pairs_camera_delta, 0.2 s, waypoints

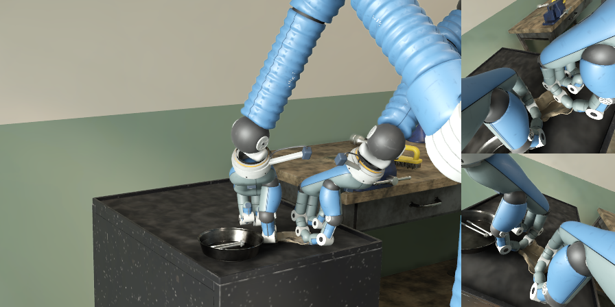R 189 211 1825, -21 97 11, -51 -21 83, 0, tips 30 61 176, 34 83 179, 11 70 116, -18 64 103. L 93 208 1826, 10 98 15, 2 15 -99, 0, tips 29 -63 177, 33 -85 179, 11 -70 109, -19 -66 97. Camera 618, 2 -97 -22

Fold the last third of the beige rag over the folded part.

R: position x=+2 y=-5 z=-2 rotation rx=-4.4 ry=-0.1 rz=-0.1 thumb thumb_x=+0 thumb_y=+3 thumb_z=-1 index index_x=+0 index_y=-3 index_z=-1 middle middle_x=+0 middle_y=+0 middle_z=-5 ring ring_x=+0 ring_y=+0 ring_z=-4 | L: position x=+0 y=-4 z=-1 rotation rx=+0.0 ry=+0.0 rz=+0.1 thumb thumb_x=+0 thumb_y=-3 thumb_z=-1 index index_x=+0 index_y=+3 index_z=-2 middle middle_x=-1 middle_y=+0 middle_z=+0 ring ring_x=+0 ring_y=+0 ring_z=-1
